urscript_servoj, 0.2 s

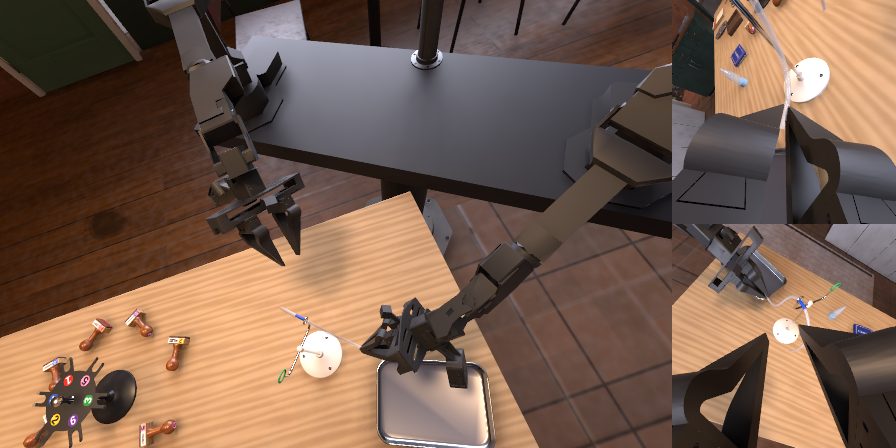R joints 41 19 77 2 37 141, 510 -72 1052, 54 49 -68, 84 -32 43, 30. L joints 31 41 78 74 18 37, 596 73 891, 52 -66 -54, -70 3 -72, 3. Camera 615 123 1495, -35 -28 -90, -33 93 -16
servoj([0.7180, 0.3313, 1.3486, 0.0284, 0.6427, 2.4671]) # right
rq_move(140) # right
servoj([0.5477, 0.7159, 1.3661, 1.2950, 0.3108, 0.6473]) # left
rq_move(243) # left

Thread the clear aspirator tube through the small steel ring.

servoj([0.5458, 0.7165, 1.3708, 1.3079, 0.3111, 0.6349]) # left
rq_move(255) # left
